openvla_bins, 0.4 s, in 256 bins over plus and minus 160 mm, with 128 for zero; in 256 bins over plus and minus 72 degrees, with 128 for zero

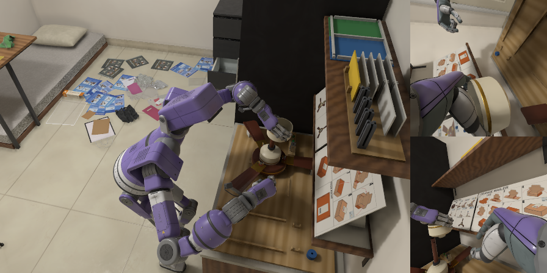R 233 168 1258, 22 -16 96, 89 -38 -27, 11, tips 15 28 124, 15 65 125, 7 44 74, -10 40 66. L 345 -38 1457, 80 27 54, -15 -77 62, 96, tips 15 15 121, 21 -110 121, 3 -102 125, -12 -103 122. Base. Camera 2181, -1 -71 -71

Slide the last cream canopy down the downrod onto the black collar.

128 128 128 128 128 128 30 128 128 128 128 128 128 128 128 128 128 128 128 133 86 179 123 138 134 242 128 128 128 128 128 128 128 129 128 128 128 128 128 128 128
